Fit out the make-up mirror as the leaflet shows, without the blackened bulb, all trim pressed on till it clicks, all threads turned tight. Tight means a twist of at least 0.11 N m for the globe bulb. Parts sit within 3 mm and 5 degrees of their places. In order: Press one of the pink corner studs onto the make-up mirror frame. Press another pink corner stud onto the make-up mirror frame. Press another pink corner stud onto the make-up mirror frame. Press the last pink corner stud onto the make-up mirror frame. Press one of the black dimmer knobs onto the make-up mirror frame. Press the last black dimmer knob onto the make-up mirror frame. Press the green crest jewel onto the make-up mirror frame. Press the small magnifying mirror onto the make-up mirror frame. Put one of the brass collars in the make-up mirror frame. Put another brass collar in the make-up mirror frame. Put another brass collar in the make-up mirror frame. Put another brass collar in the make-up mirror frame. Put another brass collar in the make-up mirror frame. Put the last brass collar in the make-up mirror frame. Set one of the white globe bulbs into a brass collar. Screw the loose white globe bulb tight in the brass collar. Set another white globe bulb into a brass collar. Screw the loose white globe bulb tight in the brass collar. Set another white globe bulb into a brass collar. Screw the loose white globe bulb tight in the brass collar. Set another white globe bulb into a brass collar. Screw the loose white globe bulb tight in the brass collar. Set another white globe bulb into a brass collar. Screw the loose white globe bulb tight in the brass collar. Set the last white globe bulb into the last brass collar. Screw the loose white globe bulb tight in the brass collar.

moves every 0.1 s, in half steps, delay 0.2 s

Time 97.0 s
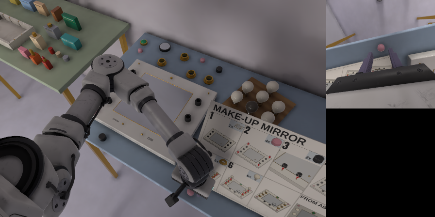C556 R512686296500600500415500552044e453623365

R499534503e493520500
R500534500e496522498
R500528500e498518497
R500518500
R500512500
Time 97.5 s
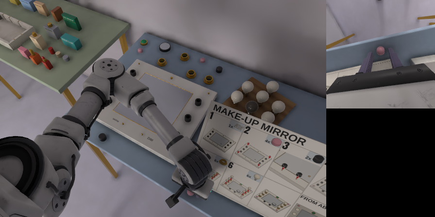C556 R512694297500600500415500552044e453628364

hold
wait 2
R500500500500500500460
R500500500500500500460
R500500500500500500460
hold
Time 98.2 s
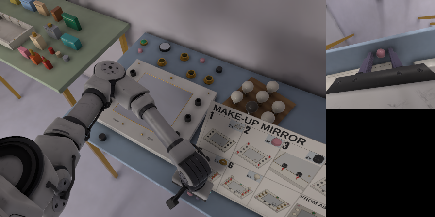C556 R512696297500600500415500552044e452628364

hold
R500500500500500500472
hold
hold
R500494500
R498482501
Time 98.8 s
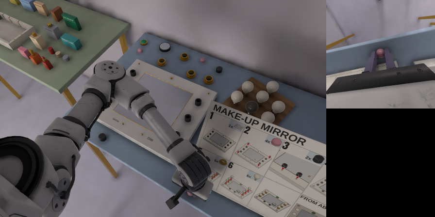C556 R512696297500600500415500552023e452628364

R493466504
R483452511
R465452527
R446460545e415470518
R439470564e386476514
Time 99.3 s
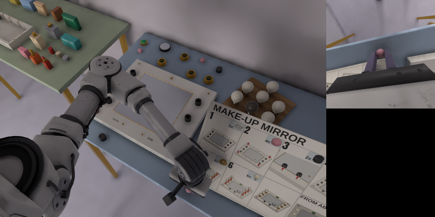C556 R508687299501600500415500552023e447623366

R445476579
R462482587
R479488588
R495492579
R503496562
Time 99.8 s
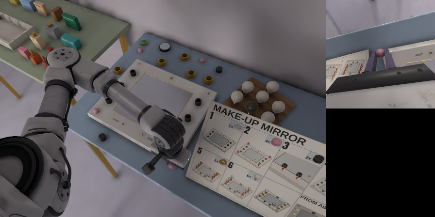C556 R496681319501600500415501552023e419616367

R508498542
R507500526
R504500514
hold
hold
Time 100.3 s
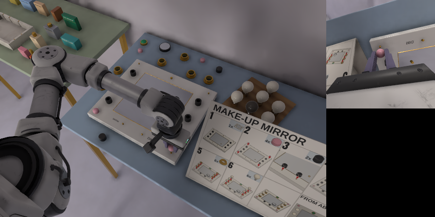C556 R497681330500600500415500552023e415614366

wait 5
R498504497
R497510495
R497514492
R497516492
R497516492e502514499
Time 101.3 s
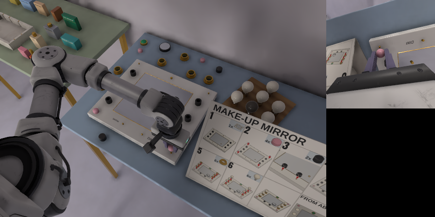C556 R497682329500600500415500552023e415614366

R498514497e503512498
R499510498e503510498
R500510500
R500510500
R500510500
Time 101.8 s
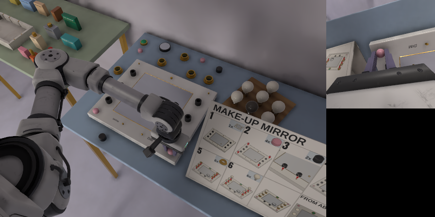C556 R497686328500600500415500552023e415617366

R500510500
R500512500
R500512500
R500512500
R500516500
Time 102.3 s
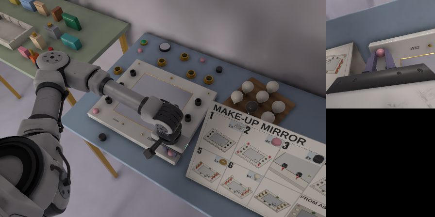C556 R497688328501600500415500552023e415618366

R500520500
R501520502
R501518502
R500512500
R500508500
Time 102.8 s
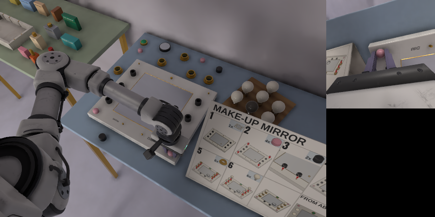C556 R496689328501600500415500552023e415619366

R500504500
R500500500
R500498500
hold
hold
R500498500500500500521
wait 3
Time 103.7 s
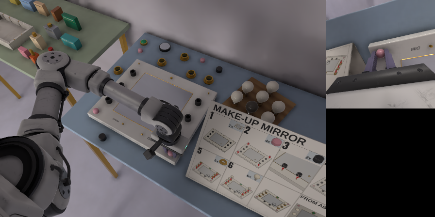C556 R496689328501600500415500552023e415618366

hold
hold
R500494500
R500482500
R495464508
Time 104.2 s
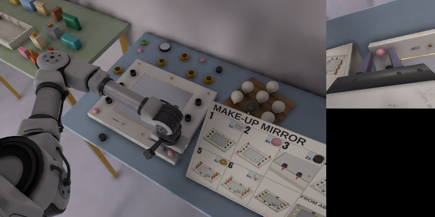C556 R496688328501600500415500552044e415618366

R489448521
R478450544e456476490
R465466573
R456482596
R451490603
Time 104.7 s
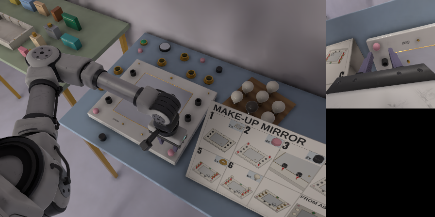C556 R493678335501600500415500552044e406612364

R451494603
R451496603501500502500
R451500603
R451504603e465504482
R452506601
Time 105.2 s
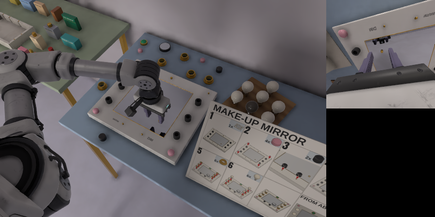C556 R482676359501600500415501552044e392609358

R456508596
R462508580
R472508562
R480506543
R486504527
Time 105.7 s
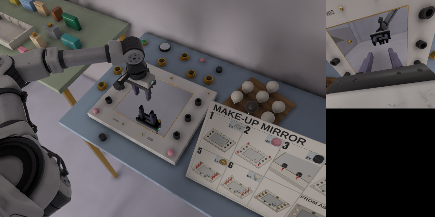C556 R469678385500600500415500552044e385610354

R492504514
hold
hold
hold
hold
